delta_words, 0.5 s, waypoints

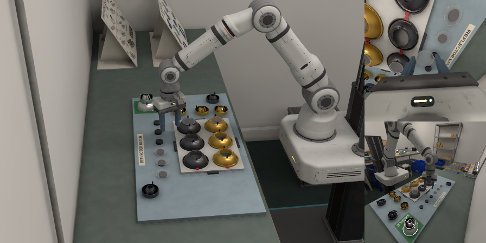R -44 1070 1620, 0 100 0, -86 0 -50, 51. Base. Camera 1166, 0 54 84, 100 0 0

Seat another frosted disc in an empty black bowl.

R right 78 down 9 near 13 cw 20 close 3 B500500500
